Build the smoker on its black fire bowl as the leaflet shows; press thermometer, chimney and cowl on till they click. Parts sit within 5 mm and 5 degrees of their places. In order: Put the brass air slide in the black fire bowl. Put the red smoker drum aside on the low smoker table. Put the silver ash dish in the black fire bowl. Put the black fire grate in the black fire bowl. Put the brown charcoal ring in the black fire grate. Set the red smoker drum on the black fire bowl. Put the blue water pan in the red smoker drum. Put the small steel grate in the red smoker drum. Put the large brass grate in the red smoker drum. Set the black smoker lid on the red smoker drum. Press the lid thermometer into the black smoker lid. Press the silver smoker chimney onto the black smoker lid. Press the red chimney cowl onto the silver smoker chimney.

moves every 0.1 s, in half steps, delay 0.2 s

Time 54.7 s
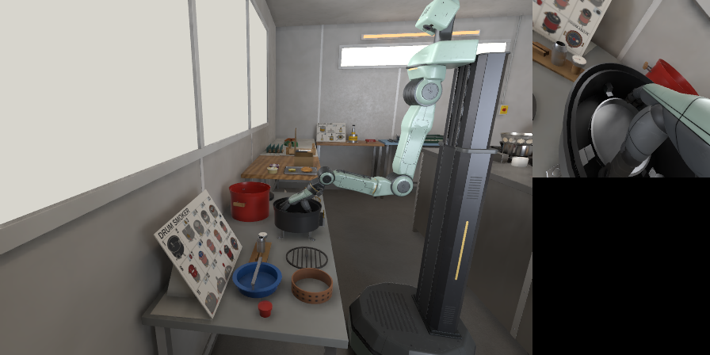C515 R536633554498600500405498531115t520481643i527635642m505635642r484634641e653587551

hold
Rt499513504i499490504m501497501
Rt501500500i500500501m500500501
R500500500t500499500i500500499m500501500r500501500
R500496500t500499499i500500499m500500499r500501499
R500474500t498499499m500501498r500502499
R498448500t496500499i500501499r500502498
R498428500t505497498i500502498m500503497r500503498
R500420500t502495498i500502499m500503499r500505497
R498418500t498495498r500505496
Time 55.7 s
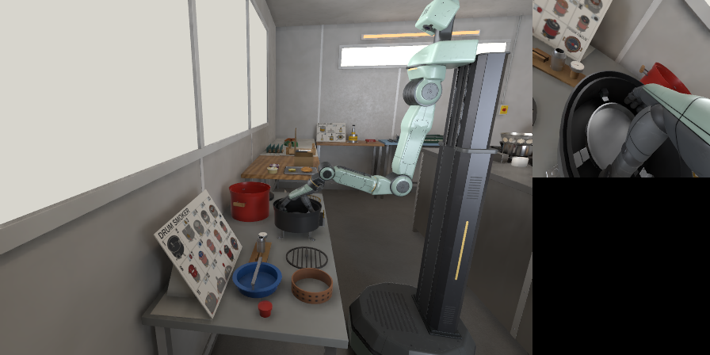C515 R536626554498600500405499531115t517479642i527638641m505638641r484636639e652587551

R498424500t496496498i500501500r500504497
R500444500t499497498
R500466500i500501499
R500484500t501499499
Rt501500500
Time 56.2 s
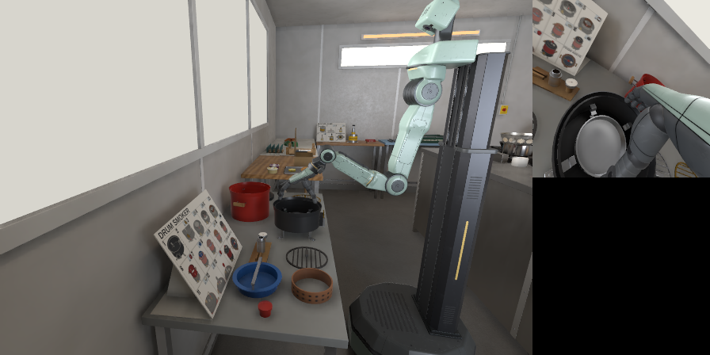C515 R536607555498600500405498531115t519472638i527640640m505641640r484642635e646586551

Rm500501500
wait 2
Rt500501501i500498502m500499501r500498501
Rt500505505i502494506m501495504r499479504
Rt500511508i503489509m502490507r500428491
Rt501514508i503492506m503487508r502415460
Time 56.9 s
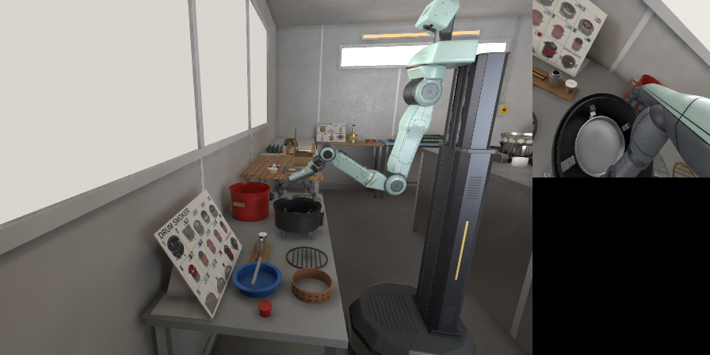C515 R536606555499600500405499531115t520472638i527640639m505641640r484641636e645585551

Rt502510505i501490505m502489506r504439442
Rt500506502r503478460
hold
Rr500499493
R500498496500500502500t499504501i500496501m500498500r500500495
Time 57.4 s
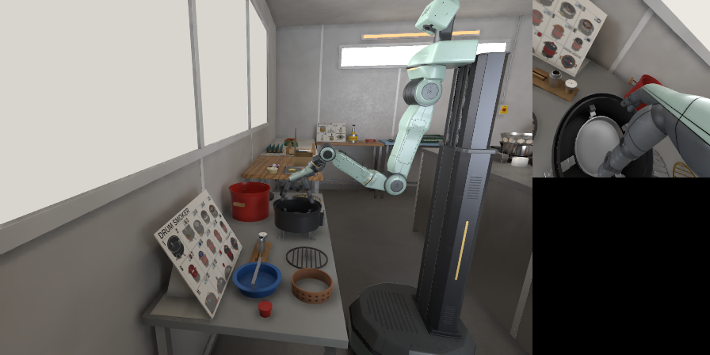C515 R536606555499600500405499531115t521486647i530627649m508626650r486549586e645585551

R503492473500500504500t500507501i500492501m500495500
R506486447497500508500t500509501i500490500m500492500
R513478420493498523500t500510501i501490500m500490500
R520476399490496535500i501491500m500489500
R521492389486494536500t500506500i500490500m500489500
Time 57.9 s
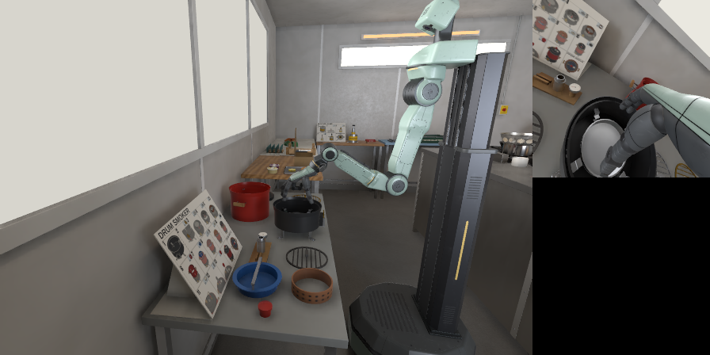C515 R536605551496600500405497531110t520491648i530619650m508622650r487548580e647586549

R516516385483490530500t500503498i500490500m500489500
R509546394482488516500t500502498i500490500m500489500
R504568403480486502500t500505499i500490500m500489500
R499582411478482485500t500508500i500489500m500489500
R494586420476480471500t500510500i500489500m500490500
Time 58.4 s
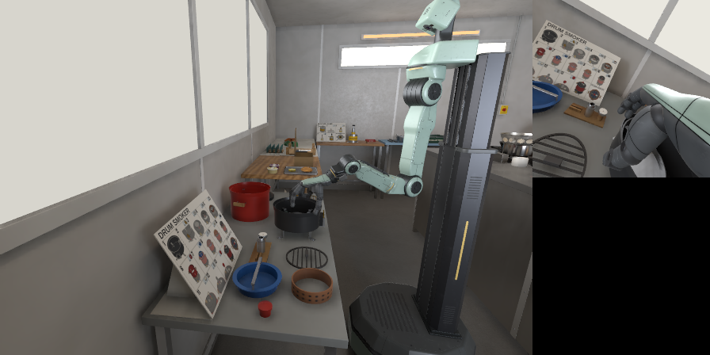C515 R540604522470595488407474527081t520503649i531603650m508605650r487548580e663588550

R494580436482484470500t500511500i500489500m500490500
R496570450487488477500t500511500i500489500m500489500
R498550466492492487500t500511500i500494500m500494500
R500530482t500511500i500496500m500495500
R501514494t500511500m500497500
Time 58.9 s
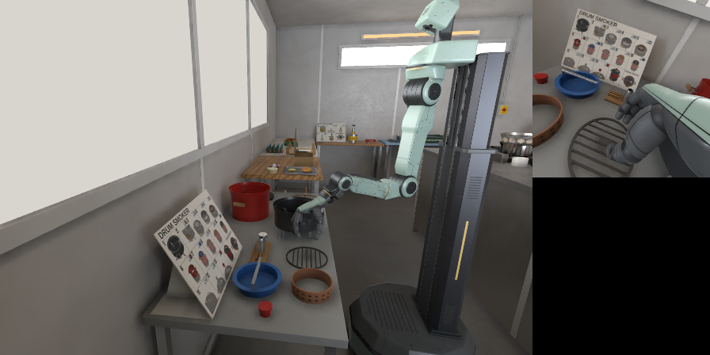C515 R540627498492594468401497515048t520518649i531583650m508586650r487548580e655587547

Rt500502500i500497500
Rt500511498i499493498m500492498r500500497
Rt499501500i500501500m500499500r500500499
R500500500t500502500i500501500m500499500
Rt500499501i500504501m500503501r500500502
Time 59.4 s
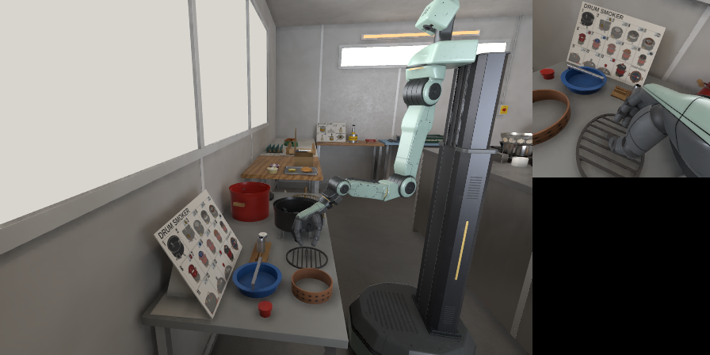C515 R540631496495594466401499514029t520530648i531577650m508579649r487548579e654587546

Rr500500501
Ri500501500
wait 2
R500518500500500498500
R502536502
R502542502
